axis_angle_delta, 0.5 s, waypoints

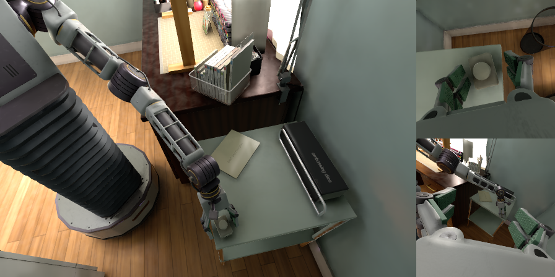R 467 -192 406, 28 91 -31, 95 -31 -4, 112. L 806 105 32, 40 -26 -88, -54 -84 0, 81. Camera 915 -31 756, -39 46 -80, 83 56 -8

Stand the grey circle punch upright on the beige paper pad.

right position: 0.0 0.0 0.0; rotation: -0.57 -0.82 0.00 0.1
left position: 0.0 0.0 0.0; rotation: 0.53 0.85 0.09 0.1; gripper: 4.2
